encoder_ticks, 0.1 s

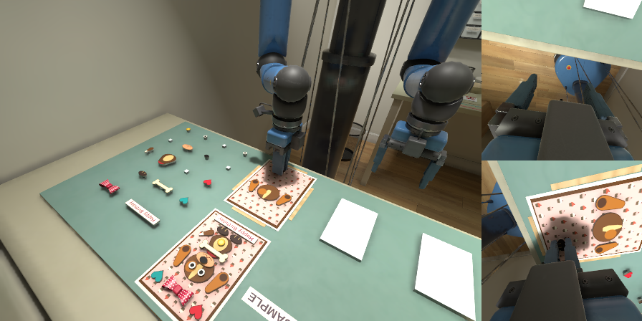R joints -29 -4 109 0 -105 -53, 369 -57 31, 0 0 -100, 99 -15 0, 15. L joints 0 -24 130 0 -106 -9, 283 217 54, 0 0 -100, -15 -99 0, 94. Torso joints 755. Base. Camera 866 81 423, -72 -37 -59, -47 89 1
1719,2004,3292,2046,848,1448,15,2051,1777,3531,2048,837,1946,94,755,0,0,2048

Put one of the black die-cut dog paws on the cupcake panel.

1721,2003,3288,2046,854,1446,11,2050,1777,3531,2048,837,1947,94,755,0,0,2048
